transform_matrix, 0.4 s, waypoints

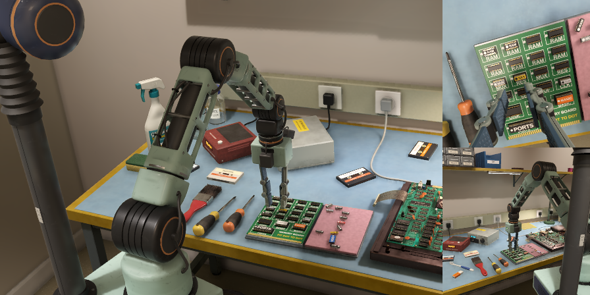R 562 100 888, 0 0 -100, 26 -97 1, 30. Base. Camera -585 -769 1815, 65 60 -46, 63 -77 -10
matrix: 0.965 0.261 0.003 0.562 0.261 -0.965 -0.004 0.100 0.002 0.005 -1.000 0.888; gripper: 0.030
base: 0.000 0.000 0.000

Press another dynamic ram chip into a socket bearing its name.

matrix: 0.972 0.233 -0.004 0.629 0.233 -0.972 0.000 -0.047 -0.004 -0.001 -1.000 0.884
